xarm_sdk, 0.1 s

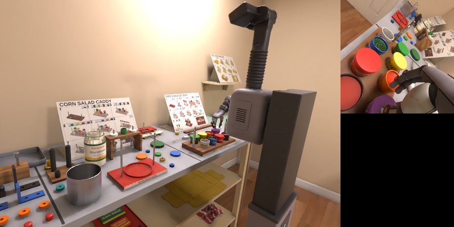R 373 -294 955, 0 1 -100, 26 97 0, 30, tips 13 18 105, 21 61 105, 5 61 105, -8 34 56. Base. Camera -291 806 1317, 69 -68 -23, -69 -72 6
arm.set_servo_cartesian([372.9, -293.6, 954.5, 179.7, -0.2, 165.1])
arm.set_gripper_position(319)
arm.move_thumb(12.6, 18.1, 104.8)
arm.move_index(20.5, 60.7, 105.5)
arm.move_middle(5.3, 61.2, 105.0)
arm.move_ring(-8.3, 33.7, 55.7)
base.move(0.0, 0.0, 0.0)

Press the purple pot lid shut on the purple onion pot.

arm.set_servo_cartesian([389.2, -308.7, 936.0, 179.9, 0.1, 165.0])
arm.set_gripper_position(314)
arm.move_thumb(12.2, 18.1, 104.8)
arm.move_index(19.8, 61.0, 105.6)
arm.move_middle(5.5, 60.6, 105.6)
arm.move_ring(-8.3, 33.8, 56.0)
base.move(0.1, -0.1, 0.0)
